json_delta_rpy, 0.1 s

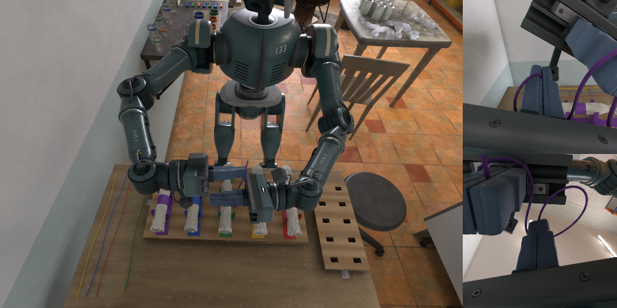R 584 -69 328, -10 100 0, -82 -8 -57, 0. L 634 -125 289, 10 -100 -1, -95 -9 -31, 0. Base. Camera 838 -95 771, -56 1 -83, -2 100 2

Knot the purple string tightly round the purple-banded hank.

{"left": {"position": {"x": 0.1, "y": 0.0, "z": 0.0}, "rotation": {"roll": 0.0, "pitch": 0.0, "yaw": -0.2}}}
